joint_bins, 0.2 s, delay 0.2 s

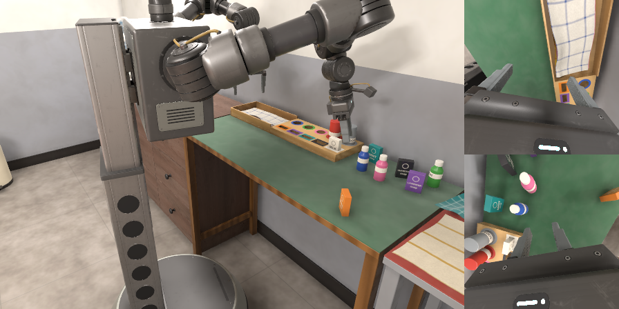R joints 111 16 -120 102 -72 3 38, 557 -190 140, 19 -18 -97, -71 -71 -1, 42. L joints 121 46 -123 125 -69 11 67, 437 317 167, 0 0 -100, 99 -16 1, 110. Torso joints 707. Base. Camera -97 -956 547, 30 84 -44, 94 -34 -2

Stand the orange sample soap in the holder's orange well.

134 135 118 134 137 135 147 97 128 128 128 128 128 128 128 255 128 128 128 128
